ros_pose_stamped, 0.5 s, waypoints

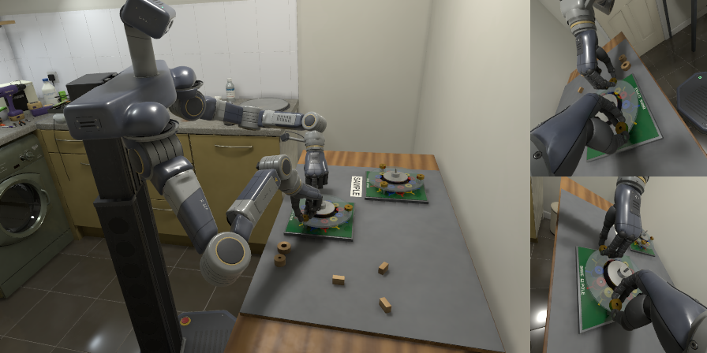R 442 -57 74, -1 0 -100, 80 60 -1, 15, tips 11 32 124, 24 61 125, 6 64 125, -10 40 62, -21 40 55. L 481 86 74, 0 0 -100, 10 100 0, 16, tips 18 -32 124, 23 -62 125, 6 -63 125, -10 -40 62, -21 -40 56. Base. Camera 345 -1016 707, -1 89 -45, 100 -2 -6
right_pose: {position: {x: 0.4419, y: -0.0568, z: 0.0745}, orientation: {x: -0.447, y: -0.894, z: 0.002, w: 0.002}}
right_gripper: {position: 0.0152}
right_thumb: {thumb_x: 0.0115, thumb_y: 0.0321, thumb_z: 0.1240}
right_index: {index_x: 0.0242, index_y: 0.0610, index_z: 0.1249}
right_middle: {middle_x: 0.0058, middle_y: 0.0636, middle_z: 0.1251}
right_ring: {ring_x: -0.0097, ring_y: 0.0404, ring_z: 0.0618}
right_little: {little_x: -0.0208, little_y: 0.0396, little_z: 0.0554}
left_pose: {position: {x: 0.4813, y: 0.0857, z: 0.0740}, orientation: {x: -0.048, y: -0.999, z: -0.002, w: 0.002}}
left_gripper: {position: 0.0156}
left_thumb: {thumb_x: 0.0179, thumb_y: -0.0317, thumb_z: 0.1239}
left_index: {index_x: 0.0232, index_y: -0.0618, index_z: 0.1249}
left_middle: {middle_x: 0.0060, middle_y: -0.0629, middle_z: 0.1246}
left_ring: {ring_x: -0.0096, ring_y: -0.0399, ring_z: 0.0624}
left_little: {little_x: -0.0208, little_y: -0.0397, little_z: 0.0562}
base: {forward: 0.0000, left: 0.0000, turn_left: 0.000}

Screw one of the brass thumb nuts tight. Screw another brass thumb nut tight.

right_pose: {position: {x: 0.4444, y: -0.0566, z: 0.0752}, orientation: {x: -0.744, y: -0.669, z: 0.001, w: -0.003}}
right_gripper: {position: 0.0002}
right_thumb: {thumb_x: 0.0214, thumb_y: 0.0578, thumb_z: 0.1143}
right_index: {index_x: 0.0219, index_y: 0.0502, index_z: 0.1216}
right_middle: {middle_x: 0.0053, middle_y: 0.0512, middle_z: 0.1202}
right_ring: {ring_x: -0.0096, ring_y: 0.0414, ring_z: 0.0573}
right_little: {little_x: -0.0210, little_y: 0.0407, little_z: 0.0515}
left_pose: {position: {x: 0.4817, y: 0.0849, z: 0.0746}, orientation: {x: -0.405, y: -0.914, z: 0.000, w: 0.001}}
left_gripper: {position: 0.0000}
left_thumb: {thumb_x: 0.0157, thumb_y: -0.0660, thumb_z: 0.1077}
left_index: {index_x: 0.0212, index_y: -0.0438, index_z: 0.1179}
left_middle: {middle_x: 0.0058, middle_y: -0.0459, middle_z: 0.1164}
left_ring: {ring_x: -0.0095, ring_y: -0.0408, ring_z: 0.0568}
left_little: {little_x: -0.0212, little_y: -0.0407, little_z: 0.0523}
